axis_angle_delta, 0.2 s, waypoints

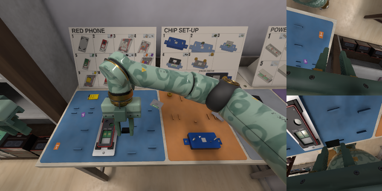R 346 61 80, -36 -2 -93, 1 -100 2, 31. L 331 378 117, -1 0 -100, -2 100 0, 28. Base. Head 0 48. Camera 174 0 450, 67 0 -74, 0 -100 0

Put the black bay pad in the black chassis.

right position: -0.9 5.3 -0.4; rotation: 1.00 0.06 0.00 0.5; gripper: 3.0
left position: 0.0 0.0 0.0; rotation: -0.96 -0.27 -0.05 0.1
base: 0.0 0.0 0.0
